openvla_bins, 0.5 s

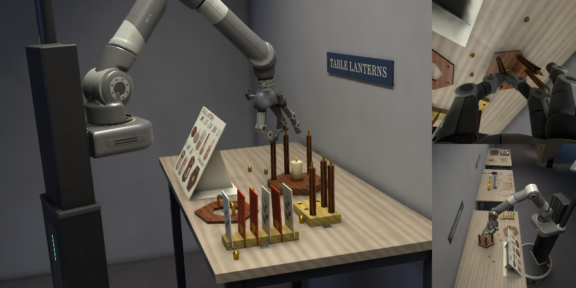R 199 -29 1913, 15 94 31, 75 -32 58, 0, tips 0 -12 174, 30 94 176, 0 11 177, -30 95 177. Base. Camera 614, -6 -97 -23

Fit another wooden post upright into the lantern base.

127 116 125 128 128 128 0 128 127 129 128 128 128 128 130 130 128 128 128 128 128 128
